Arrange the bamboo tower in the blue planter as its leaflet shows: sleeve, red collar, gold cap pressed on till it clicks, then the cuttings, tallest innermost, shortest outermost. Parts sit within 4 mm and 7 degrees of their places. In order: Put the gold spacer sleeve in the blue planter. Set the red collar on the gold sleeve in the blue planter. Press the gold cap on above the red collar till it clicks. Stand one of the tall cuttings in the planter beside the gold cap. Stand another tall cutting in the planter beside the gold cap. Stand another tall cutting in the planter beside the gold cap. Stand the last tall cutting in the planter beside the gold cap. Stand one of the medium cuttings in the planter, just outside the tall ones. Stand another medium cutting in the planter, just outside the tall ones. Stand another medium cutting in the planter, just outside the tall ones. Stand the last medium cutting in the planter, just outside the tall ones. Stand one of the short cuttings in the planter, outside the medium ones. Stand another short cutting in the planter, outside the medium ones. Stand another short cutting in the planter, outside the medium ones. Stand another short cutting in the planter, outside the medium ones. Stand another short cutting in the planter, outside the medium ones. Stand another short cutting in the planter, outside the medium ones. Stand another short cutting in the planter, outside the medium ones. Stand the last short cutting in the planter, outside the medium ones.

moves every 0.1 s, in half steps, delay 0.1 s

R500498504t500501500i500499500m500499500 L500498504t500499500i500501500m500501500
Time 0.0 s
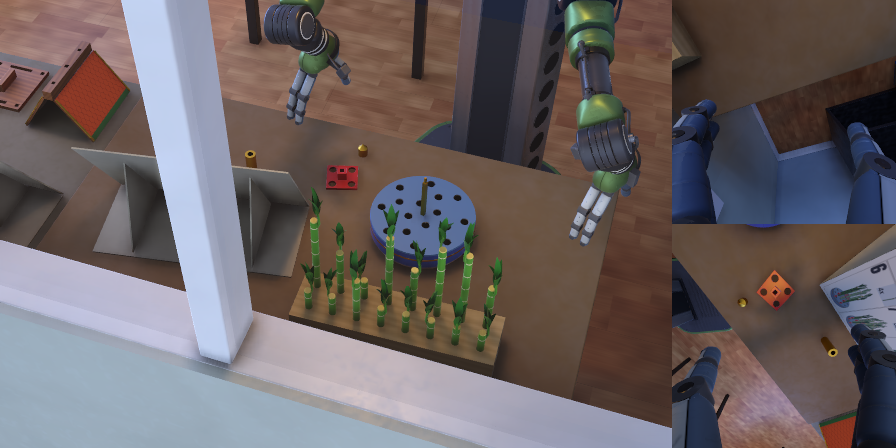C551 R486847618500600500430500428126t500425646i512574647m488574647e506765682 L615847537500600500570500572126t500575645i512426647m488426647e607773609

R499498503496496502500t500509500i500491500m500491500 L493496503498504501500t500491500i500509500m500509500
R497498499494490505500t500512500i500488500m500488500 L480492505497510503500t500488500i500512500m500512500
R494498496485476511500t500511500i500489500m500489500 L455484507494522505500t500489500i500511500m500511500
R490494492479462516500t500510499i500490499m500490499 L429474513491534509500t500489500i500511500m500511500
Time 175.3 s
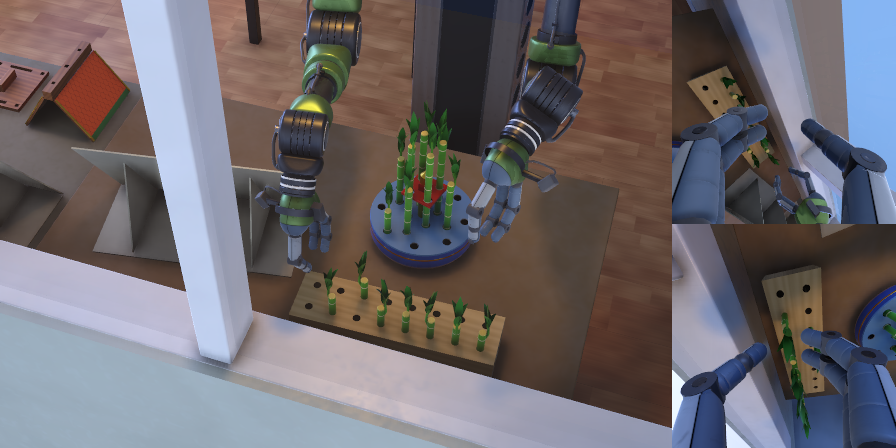C551 R482848516516599493541500591034t500474645i512525646m488525647e494811620 L552807493472584454438447442034t500526645i512476646m488475647e595823596

hold
R500524502
R500550502
R504576502
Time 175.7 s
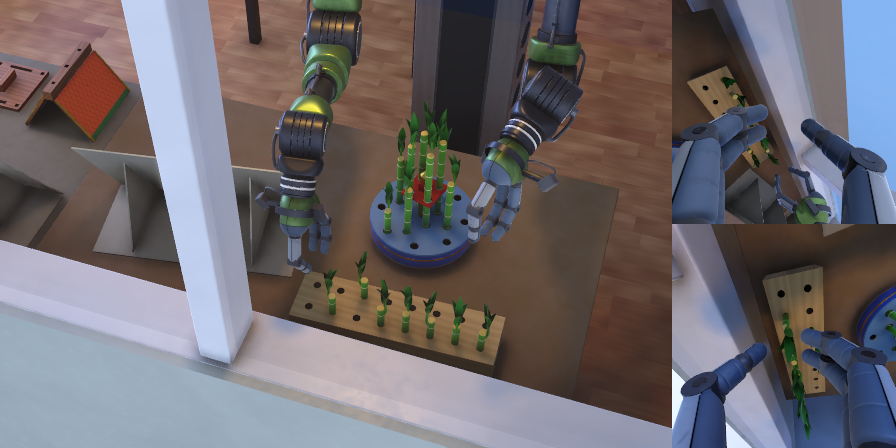C551 R482850516516599493541500591034t500474645i512525646m488525647e494811620 L552807493472584454438447442034t500526645i512476646m488475647e595823596

R510584499t500502500i500497500m500498500
R520582495i500499500
R525578492t500503500i500497500m500496500
R529566490t500505500i500495500m500495500
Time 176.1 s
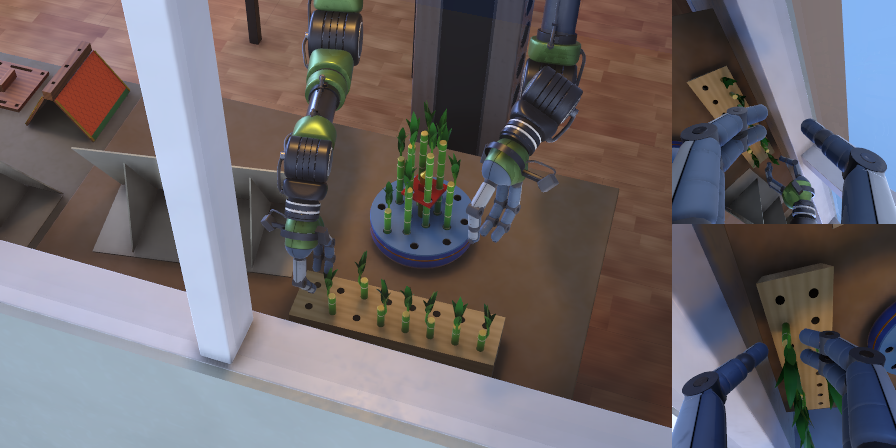C551 R484864515516599493541500591031t500476645i512524646m488523647e495812621 L552807493472584454438447442034t500526645i512476646m488475647e595823596

R529554490t500502500i500498500m500498500
R523538492t500502500i500498500m500497500
R518526495t500502500i500498500
R510514499i500499500
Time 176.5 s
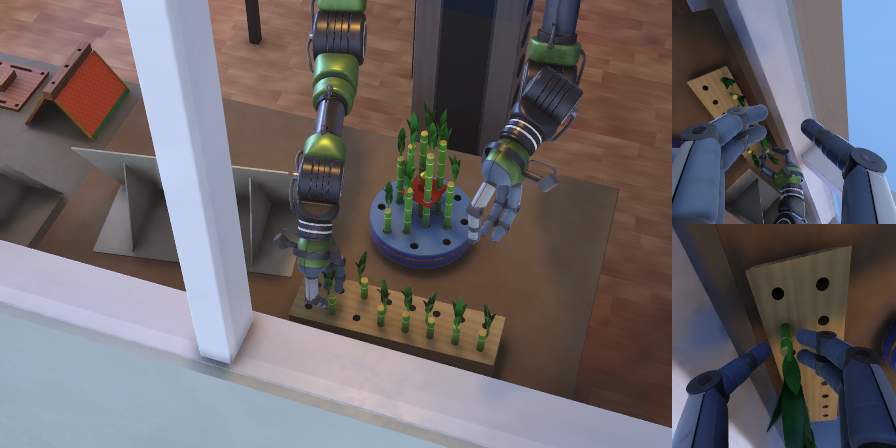C551 R489874513516599493541500591025t500479645i512521646m488520647e497810619 L552807493472584454438447442034t500526645i512476646m488475647e595823596

Rt500503500i500497500m500497500
Rt500501500i500499500
Rt500501500i500499500
Rt500504500i500495500m500495500
Rm500495500
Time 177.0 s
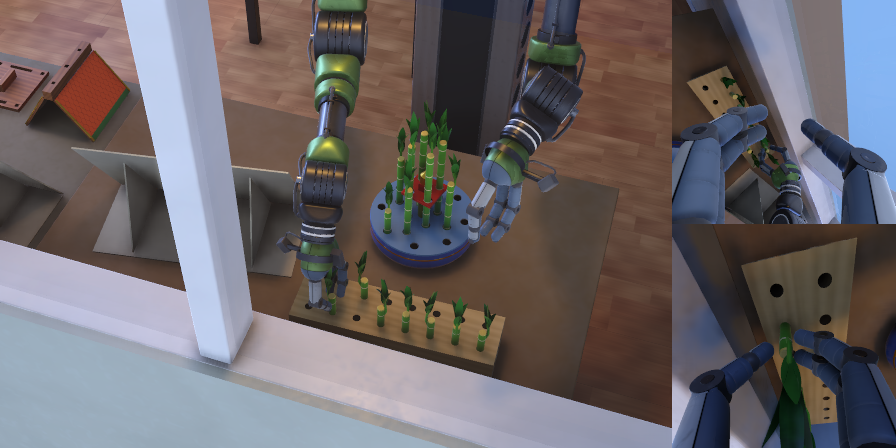C551 R490875513516599493541500591020t500481645i512518646m488517647e497810619 L552807493472584454438447442034t500526645i512476646m488475647e595823596

Rt500504500m500494500
Rt500504500i500495500m500494500
Rt500504500i500495500m500494500
Rt500504500i500495500m500494500
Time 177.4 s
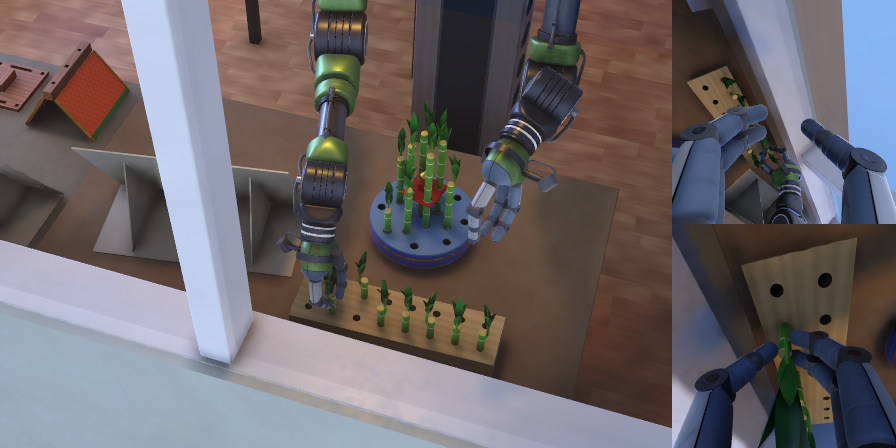C551 R490875513516599493541500591010t500486645i512514647m488511647e497810619 L552807493472584454438447442034t500526645i512476646m488475647e595823596

Rt500501500i500499500m500497500
Rt500502499i500499499m500498499
hold
Rm500499499
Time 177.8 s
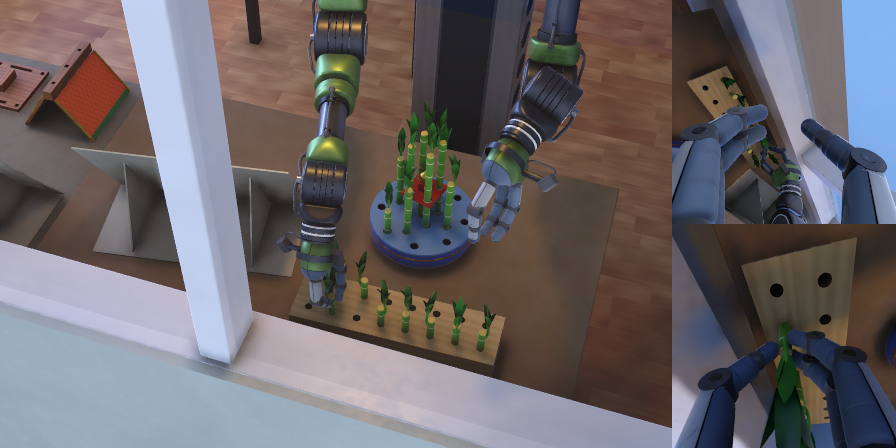C551 R490875513516599493541500591006t500487646i512512647m488508648e497810619 L552807493472584454438447442034t500526645i512476646m488475647e595823596

Rm500499499
R500498502
hold
hold
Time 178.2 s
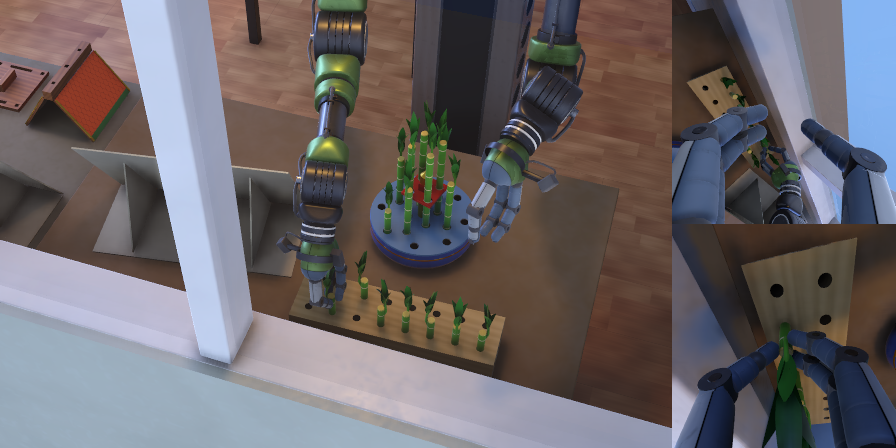C551 R490875513516599493541500591006t500487645i512512646m488509647e497810619 L552807493472584454438447442034t500526645i512476646m488475647e595823596

R502494502
R502486502
R502468502
R500450502500500498500
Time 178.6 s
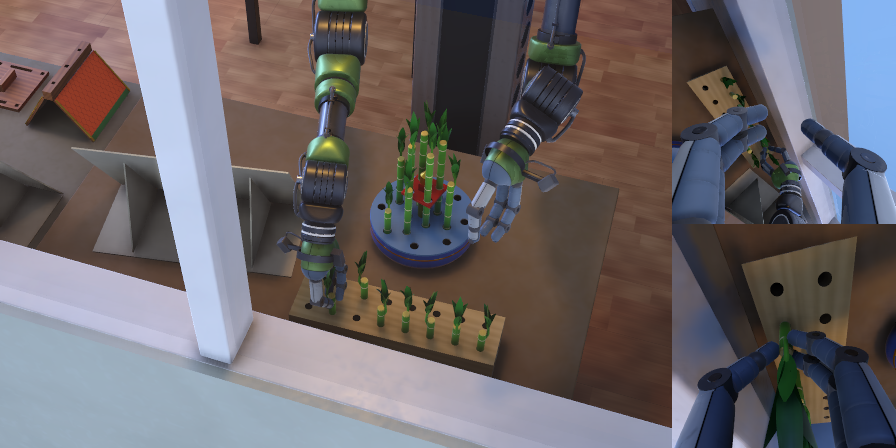C551 R490874513516599493541500591006t500487645i512512646m488509647e497810619 L552807493472584454438447442034t500526645i512476646m488475647e595823596

R500430502
R500422502
R500428502
R500442502
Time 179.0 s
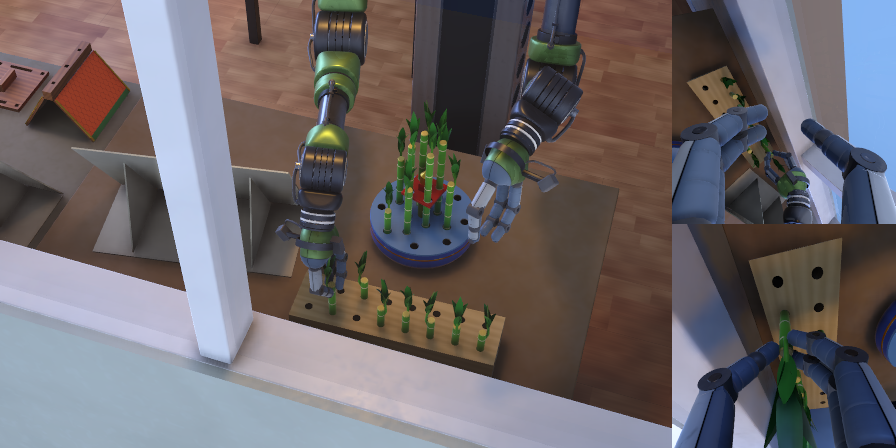C551 R490864512516598493541500591006t500487645i512512646m488509647e497810619 L552807493472584454438447442034t500526645i512476646m488475647e595823596

R500464502
hold
hold
hold
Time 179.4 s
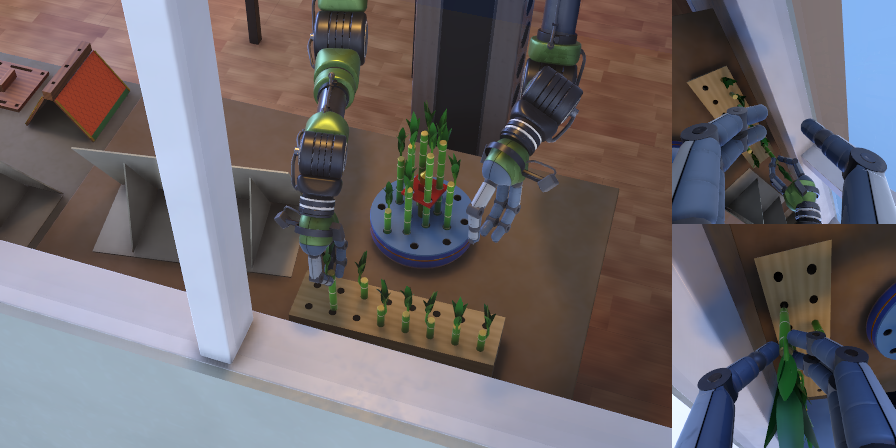C551 R490857512516598493541500591006t500487645i512512646m488509647e497810619 L552807493472584454438447442034t500526645i512476646m488475647e595823596

hold
R499496510
R497494518500498500500
R497490536500494500500
R500488552500492502500
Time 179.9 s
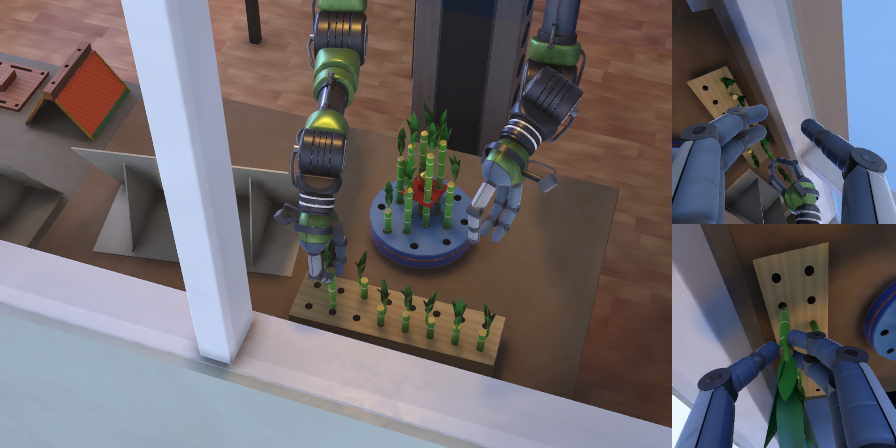C551 R490857514516598493541500591006t500487645i512512646m488509647e497811619 L552807493472584454438447442034t500526645i512476646m488475647e595823596

R507488570500490502500
R518488581500490502500
R533490590502490502500
R543492593502490502500
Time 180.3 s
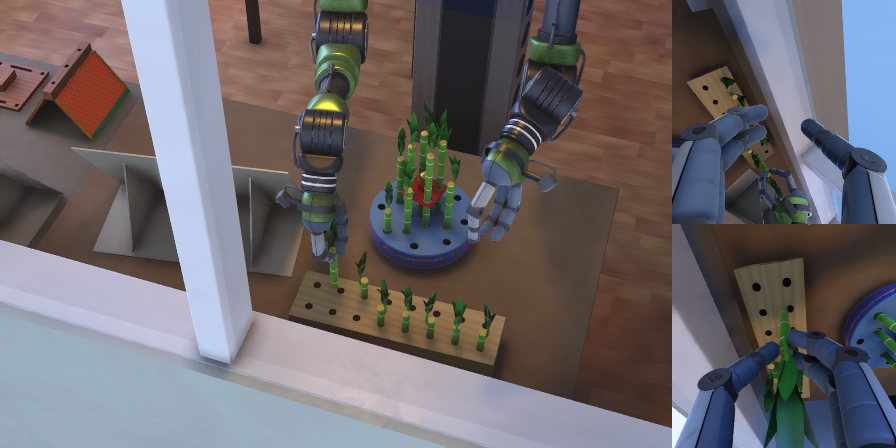C551 R492855525516599493535501594006t500487645i512512646m488509647e498817628 L552807493472584454438447442034t500526645i512476646m488475647e595823596

R549494599504492502500
R548498605504494502500
R541500613
R529502618
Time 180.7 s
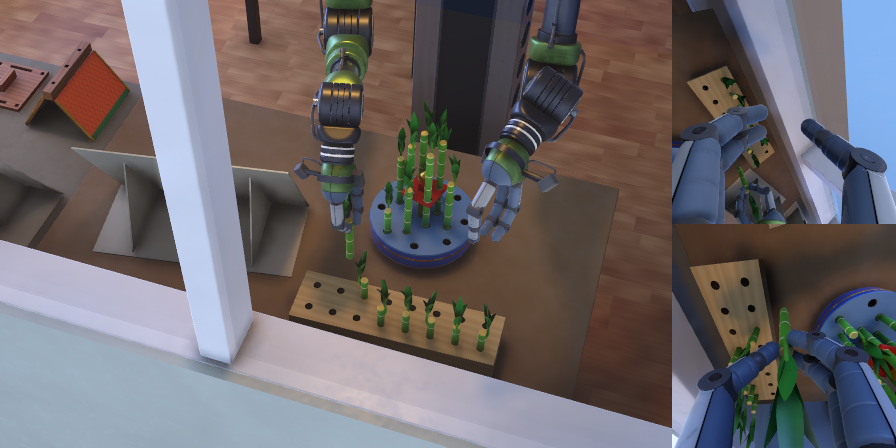C551 R500854542514599496531500595006t500487645i512512646m488509647e501825642 L552807493472584454438447442034t500526645i512476646m488475647e595823596

R523506619
R521510617
R531516614
R544520607502496500500
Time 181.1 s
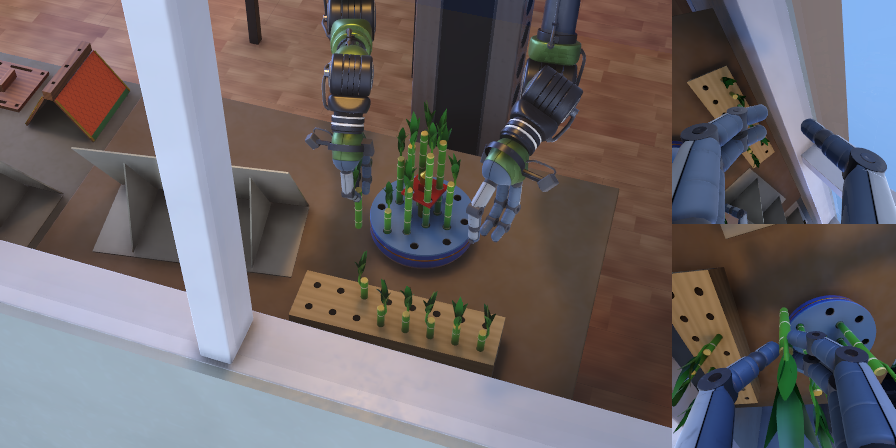C551 R504855562514599496531500595006t500487645i512512646m488509647e503830660 L552807493472584454438447442034t500526645i512476646m488475647e595823596

R553520590500494500500
R555520570500490500500
R545516545500490500500
R532512528502492500500
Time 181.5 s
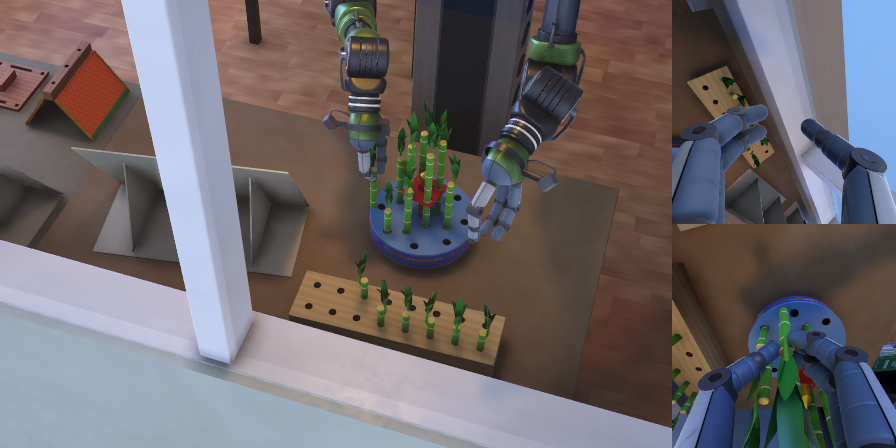C551 R513858577514599496527500596006t500487645i512512646m488509647e504832676 L552807493472584454438447442034t500526645i512476646m488475647e595823595

R517506513
hold
hold
R502498502
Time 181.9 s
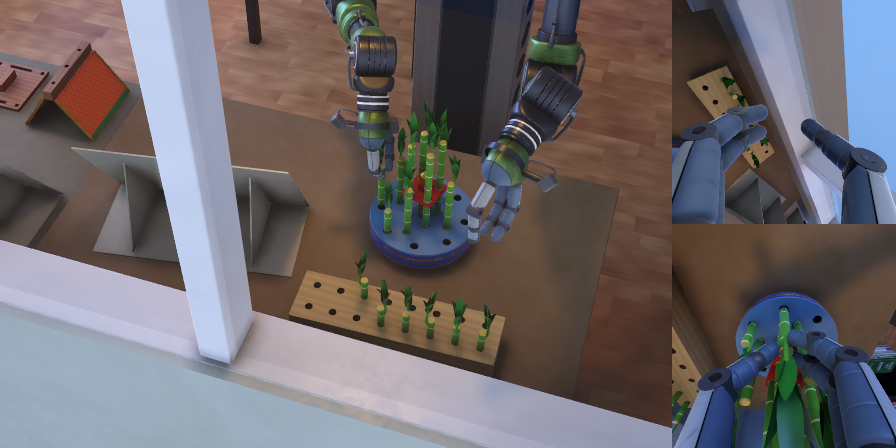C551 R516860579514599497525499597006t500487645i512512646m488509647e503832679 L552807493472584454438447442034t500526645i512476646m488475647e595823595

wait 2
R500504502
R500510502
R500520502
R500528502
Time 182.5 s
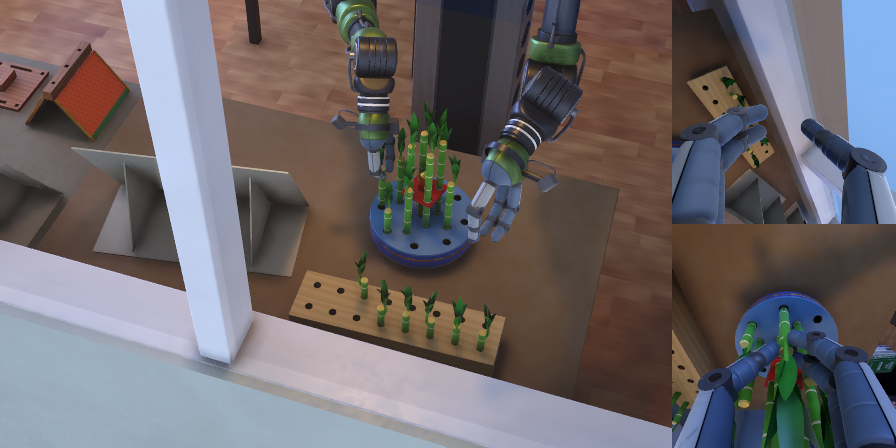C551 R516861579514599497525499597006t500487645i512512646m488509647e503832679 L552807493472584454438447442034t500526645i512476646m488475647e595823595

R500540504
R500550502500498502500
R500552502
R500548502500500504500
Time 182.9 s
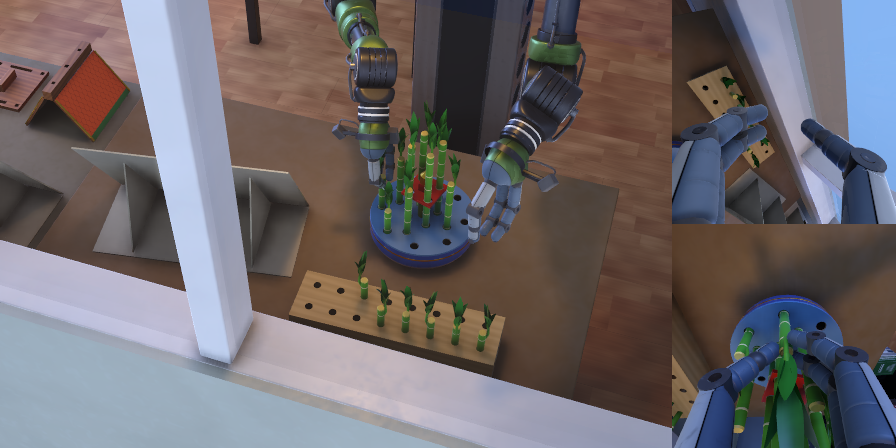C551 R516868579514599498524499597006t500487645i512512646m488509647e503832681 L552807493472584454438447442034t500526645i512476646m488475647e595823595

R500534502
R500522502
hold
hold
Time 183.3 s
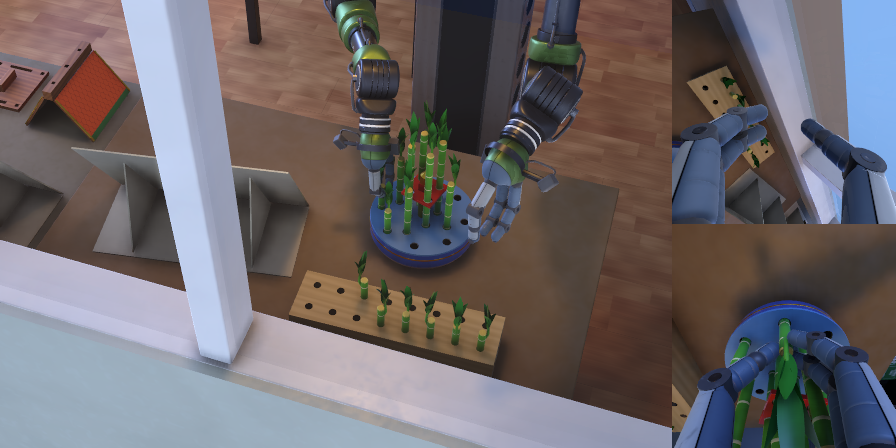C551 R516874579512599498525499597006t500487645i512512646m488509647e503832682 L552807493472584454438447442034t500526645i512476646m488475647e595823595

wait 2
Rt500501500i500499500m500499500
Rt500499500i500501500m500501500
R500500502t500497500i500503500m500503500
Rt500496500i500504500m500504500
Rt500495500i500505500m500505500
Rm500508500
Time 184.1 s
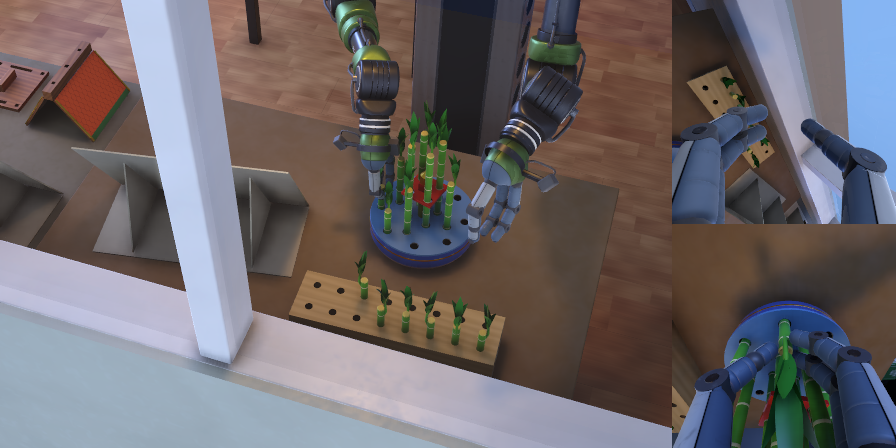C551 R516874579512599498525499597011t500485645i512515646m488511647e503832682 L552807493472584454438447442034t500526645i512476646m488475647e595823595

hold
hold
Rt500499500i500501500m500502500
hold
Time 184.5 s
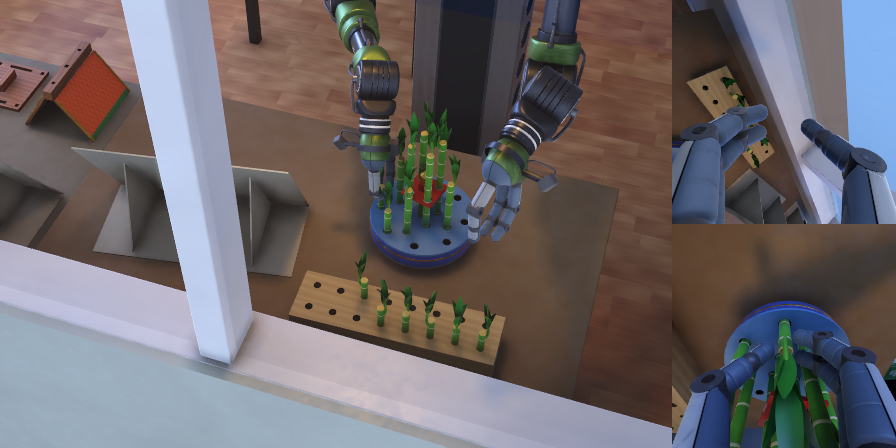C551 R516874579512599498525499597020t500481645i512518647m488518647e503832682 L552807493472584454438447442034t500526645i512476646m488475647e595823595

hold
R492488505t500493500i500507500m500507500
R484474507
R475460508t500494500
R473450508
R471446508
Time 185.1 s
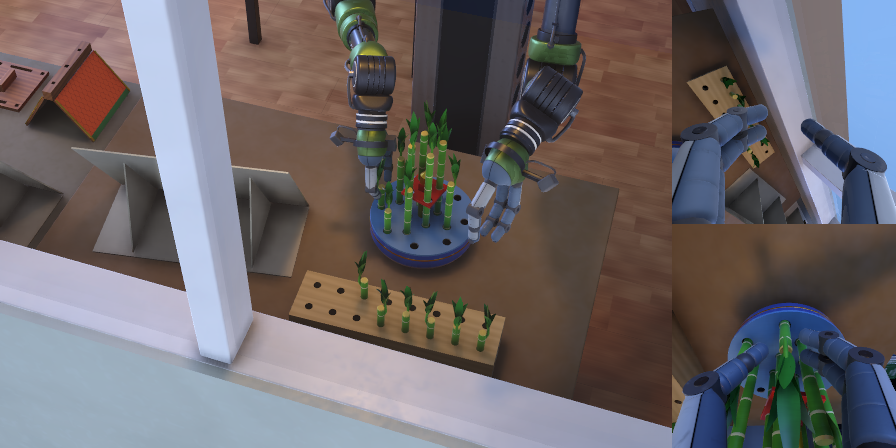C551 R514871580512599498525499597032t500475645i512524647m488524647e503832683 L552807493472584454438447442034t500526645i512476646m488475647e595823595

R475446508
R478450506
R482458503502500502500
R480466499504500504500
